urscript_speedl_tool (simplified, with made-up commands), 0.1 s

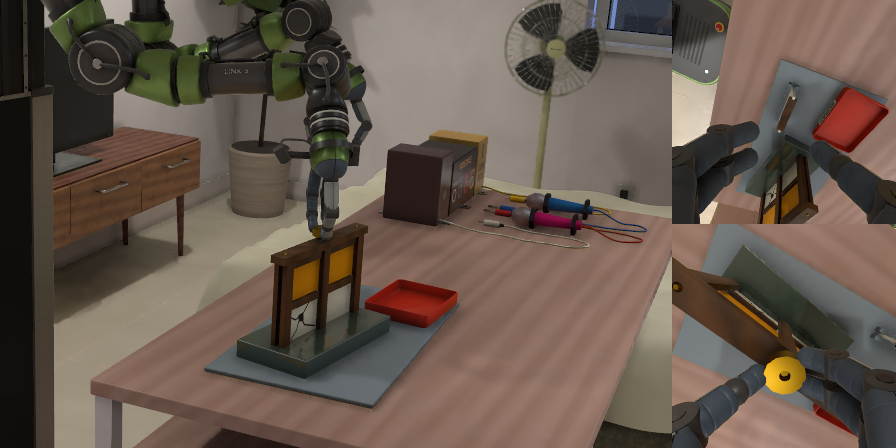R 11 495 1667, -2 100 4, -20 -4 98, 22, tips 0 -21 144, 12 19 146, -12 18 145. L 27 437 1983, -2 98 -21, 99 0 -11, 39, tips 0 29 146, 12 -27 147, -12 -27 147. Base. Camera 700, 2 28 96, 100 -6 0

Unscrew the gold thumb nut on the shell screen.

right: speedl(in_tool([0.000, 0.000, 0.000, -0.02, 0.05, -1.92]), a=5)
right: rq_move(241)
right: set_thumb([0.000, 0.000, 0.000])
right: set_index([0.000, 0.000, 0.000])
right: set_middle([0.000, 0.000, 0.000])
left: speedl(in_tool([0.000, 0.000, 0.000, 0.00, 0.00, 0.00]), a=5)
left: rq_move(174)
left: set_thumb([0.000, 0.000, 0.000])
left: set_index([0.000, 0.000, 0.000])
left: set_middle([0.000, 0.000, 0.000])
set_base([0.000, 0.000, 0.00])
